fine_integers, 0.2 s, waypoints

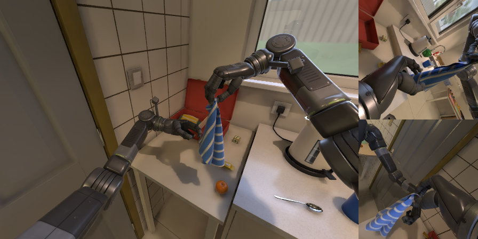R 518 19 1248, -16 39 -91, -33 85 42, 0, tips 16 44 122, 24 56 125, 5 53 124, -10 43 56, -22 42 51. L 541 77 1091, -66 -75 -1, -74 65 17, 32, tips 15 -24 124, 23 -70 125, 7 -70 125, -10 -40 66, -21 -39 60. Base. Head 14 30. Camera 92 22 1437, 83 21 -52, 24 -97 -1
51847,1914,124754,5503,-29367,-6473,0,1557,4444,12204,2381,5588,12479,534,5323,12353,-1003,4332,5586,-2178,4182,5057,54121,7685,109073,7870,-14029,5325,3154,1520,-2380,12402,2324,-7036,12510,651,-7032,12498,-972,-4025,6618,-2126,-3900,5965,0,0,0,2428,5292

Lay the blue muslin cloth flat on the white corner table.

51863,1886,124751,5502,-29366,-6470,0,1643,5356,11830,2239,5026,12244,561,4909,12119,-1015,4355,5565,-2105,4099,5121,53324,6075,109166,7643,-13948,5133,3185,1539,-2375,12403,2322,-7030,12512,649,-7050,12504,-976,-3999,6671,-2068,-3899,5923,-1,-3,4,2432,5291
